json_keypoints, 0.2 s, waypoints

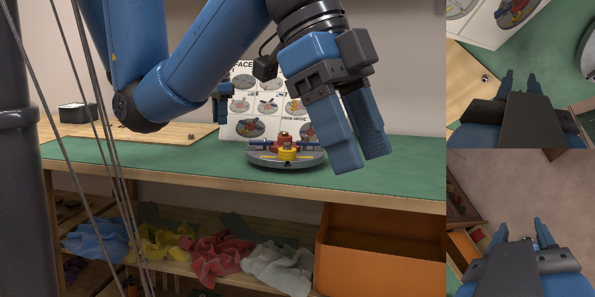R 195 -574 226, 14 -43 -89, -95 -31 0, 57. L 493 280 88, 0 0 -100, -11 -99 0, 33. Base. Camera -117 -852 337, 46 85 -26, 88 -48 -1
{"right": {"points": [178.2, -521.4, 332.3, 231.9, -561.7, 225.7, 158.6, -585.5, 225.6]}, "left": {"points": [493.2, 280.6, 208.4, 490.4, 254.2, 88.4, 496.3, 306.7, 88.4]}, "base": [0.0, 0.0, 0.000]}

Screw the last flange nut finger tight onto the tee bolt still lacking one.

{"right": {"points": [178.9, -521.5, 332.2, 232.3, -561.7, 225.4, 158.9, -585.2, 225.3]}, "left": {"points": [455.9, 354.9, 186.2, 470.1, 333.0, 66.2, 441.4, 377.3, 66.3]}, "base": [0.0, 0.1, 0.000]}
